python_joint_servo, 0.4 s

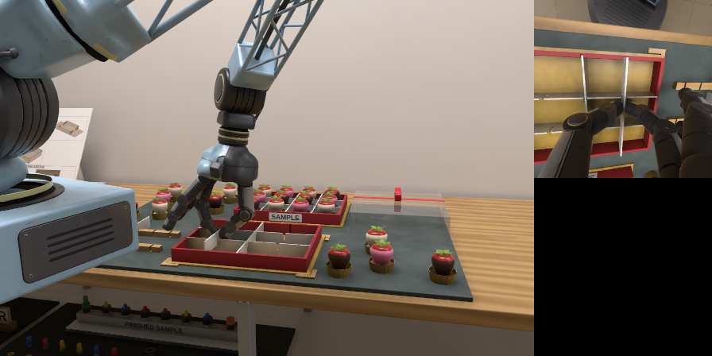R joints 57 55 68 132 -62 48 -54, 501 21 55, -10 14 -99, -32 93 16, 0, tips 0 -10 175, 30 99 175, 0 10 177, -30 108 170. Torso joints 548. Camera -206 -567 353, 81 54 -21, 55 -83 -2
arm.servo_j([0.992, 0.959, 1.187, 2.307, -1.085, 0.844, -0.941])
arm.gripper.move(0.000)
arm.move_thumb(0.000, -0.010, 0.175)
arm.move_index(0.030, 0.099, 0.175)
arm.move_middle(0.000, 0.010, 0.177)
arm.move_ring(-0.030, 0.108, 0.170)
torso.move(0.548)

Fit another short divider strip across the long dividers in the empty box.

arm.servo_j([0.997, 0.949, 1.169, 2.334, -1.144, 0.786, -0.906])
arm.move_thumb(0.000, 0.005, 0.168)
arm.move_middle(0.000, -0.013, 0.165)
